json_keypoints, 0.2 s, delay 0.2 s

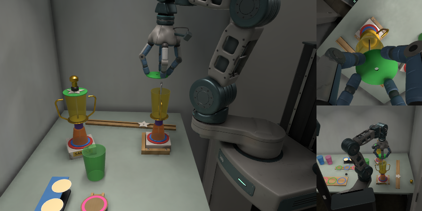R 310 -270 322, 0 0 -100, 97 -24 0, 58, tips 0 -22 157, 40 0 156, 0 54 158, -35 0 156. Base. Camera 578 499 553, -29 -86 -41, -95 30 5
{"arm": {"points": [309.9, -270.0, 442.2, 272.6, -260.9, 322.1, 347.9, -279.6, 322.3], "thumb": [0.0, -22.1, 157.4], "index": [39.7, 0.0, 156.0], "middle": [0.0, 54.4, 157.7], "ring": [-34.7, 0.0, 156.2]}, "base": [0.0, 0.0, 0.000]}

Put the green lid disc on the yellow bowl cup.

{"arm": {"points": [293.4, -266.7, 425.7, 262.8, -259.2, 305.8, 323.7, -274.4, 305.7], "thumb": [0.0, -14.1, 154.0], "index": [33.6, 0.0, 154.4], "middle": [0.0, 38.6, 155.6], "ring": [-27.1, 0.0, 154.0]}}
